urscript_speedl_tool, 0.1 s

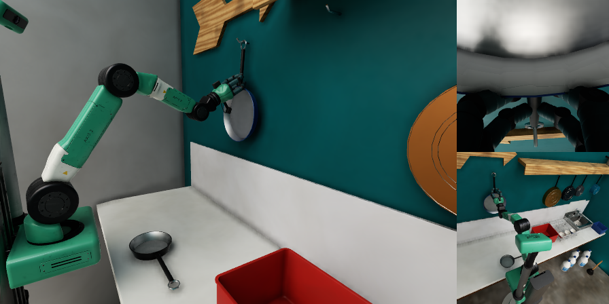R 54 -96 1105, 70 -52 49, -57 1 82, 0, tips 18 -6 145, 18 7 145, -18 12 146, -18 -9 145. Camera 572, 0 20 98, 100 -1 0

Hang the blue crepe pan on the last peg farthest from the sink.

speedl(in_tool([-0.004, -0.004, 0.001, 0.00, 0.00, 0.00]), a=5)
rq_move(250)
set_thumb([0.001, -0.022, -0.001])
set_index([0.000, 0.022, -0.001])
set_middle([0.000, 0.023, 0.001])
set_ring([0.000, -0.023, 0.001])
